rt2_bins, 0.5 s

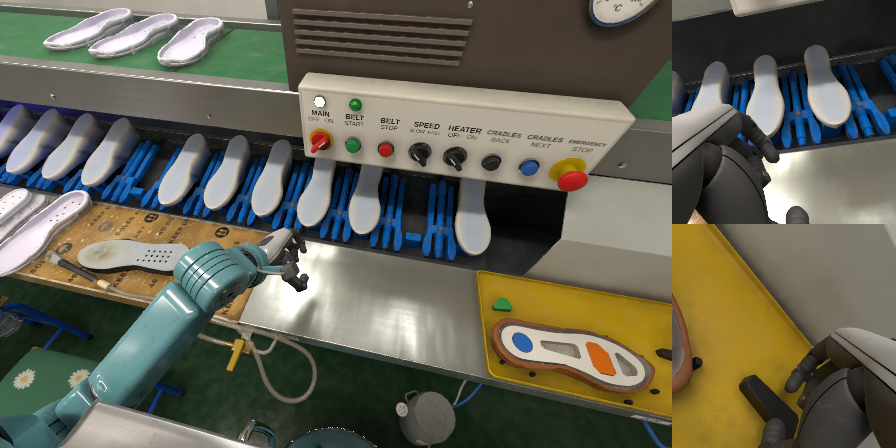R 435 -602 15, -2 -19 -98, 100 -9 0, 18, tips 17 24 107, 17 70 107, 6 44 75. L 426 134 110, 15 -48 -87, -95 -31 0, 31, tips 16 -15 107, 16 -78 108, 7 -43 74. Base. Head 12 50. Camera 150 16 587, 63 13 -77, 21 -98 0

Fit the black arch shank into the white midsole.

0 128 129 121 128 128 130 212 128 130 128 129 126 128 128 128 128 128 128 128 128 128 128 174 128 128 128 128 128 128 128 128 128 128 128 128 128 128
